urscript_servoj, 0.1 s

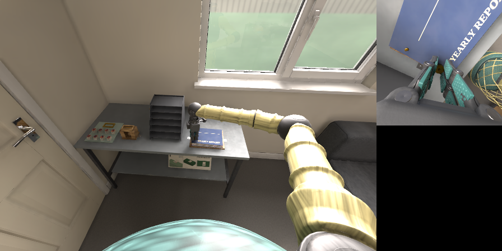R joints 74 40 90 90 78 80 143, 799 -188 62, 0 0 -100, -100 4 0, 17. Torso joints 695. Base. Head -11 43. Camera 131 -17 809, 72 -14 -68, -19 -98 0
servoj([1.2875, 0.7026, 1.5763, 1.5692, 1.3552, 1.3984, 2.4958])
rq_move(216)
set_torso([0.695])
set_base([0.000, 0.000, 0.0000])
set_head([-0.1943, 0.7497])

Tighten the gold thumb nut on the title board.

servoj([1.2845, 0.7018, 1.5785, 1.5684, 1.3554, 1.3919, 2.5029])
rq_move(255)
set_base([0.000, 0.000, 0.0004])
